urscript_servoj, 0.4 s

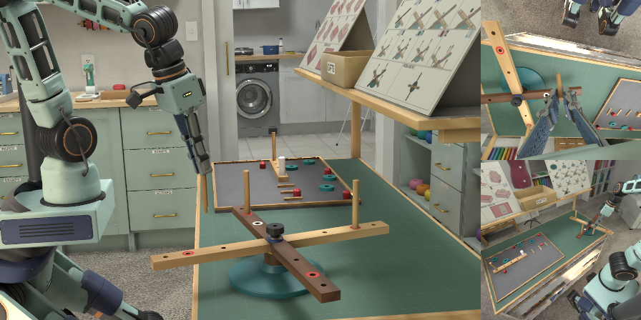R joints -40 -20 -74 119 -5 58 -57, 336 -215 945, 25 12 -96, -42 91 1, 10. Torso joints 200. Base. Camera 336 -1324 1204, 7 97 -22, 100 -8 -4
servoj([-0.6981, -0.3414, -1.2914, 2.0813, -0.0929, 1.0148, -0.9928])
rq_move(236)
set_torso([0.200])
set_base([0.000, 0.000, 0.0000])

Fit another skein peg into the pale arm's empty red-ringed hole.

servoj([-0.9263, -0.4568, -1.6607, 1.9101, -0.2041, 1.0753, -1.1010])
rq_move(255)
set_base([0.000, 0.000, -0.0002])
